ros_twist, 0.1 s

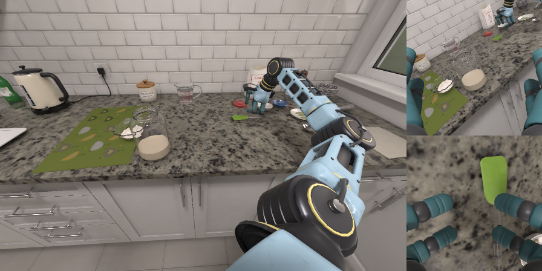R 371 -683 1000, 40 -7 -92, 64 -70 33, 34, tips 19 -25 110, 19 25 109, -19 25 110, -19 -25 110. L 385 67 1229, 19 -98 -7, -92 -15 -35, 112, tips 19 66 131, 19 -66 131, -19 -66 131, -19 66 131. Camera 110 -66 1327, 53 -59 -61, -74 -67 0

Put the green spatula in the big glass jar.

right_twist: {linear: {x: -0.054, y: -0.181, z: -0.035}, angular: {x: -0.32, y: 0.21, z: 0.02}}
right_gripper: {position: 0.034}
right_thumb: {thumb_x: 0.000, thumb_y: 0.000, thumb_z: 0.000}
right_index: {index_x: 0.000, index_y: 0.000, index_z: 0.000}
right_middle: {middle_x: 0.000, middle_y: 0.000, middle_z: 0.000}
right_ring: {ring_x: 0.000, ring_y: 0.000, ring_z: 0.000}
left_twist: {linear: {x: 0.000, y: 0.000, z: 0.000}, angular: {x: 0.00, y: 0.00, z: 0.00}}
left_gripper: {position: 0.112}
left_thumb: {thumb_x: 0.000, thumb_y: 0.000, thumb_z: 0.000}
left_index: {index_x: 0.000, index_y: 0.000, index_z: 0.000}
left_middle: {middle_x: 0.000, middle_y: 0.000, middle_z: 0.000}
left_ring: {ring_x: 0.000, ring_y: 0.000, ring_z: 0.000}
